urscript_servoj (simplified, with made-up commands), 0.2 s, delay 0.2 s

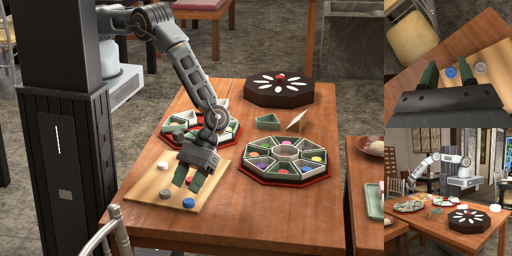R joints 119 72 65 -61 53 -57, -336 -454 80, -68 22 -70, 32 95 -1, 45. Torso joints 545. Base. Camera -1519 -919 834, 85 32 -42, 34 -94 -2
servoj([2.0686, 1.2521, 1.1378, -1.0656, 0.9286, -0.9876])
rq_move(134)
set_torso([0.545])
set_base([0.000, 0.000, 0.0000])

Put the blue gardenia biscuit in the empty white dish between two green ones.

servoj([2.0637, 1.2621, 1.1258, -1.0615, 0.9358, -0.9822])
set_base([0.000, 0.000, -0.0004])
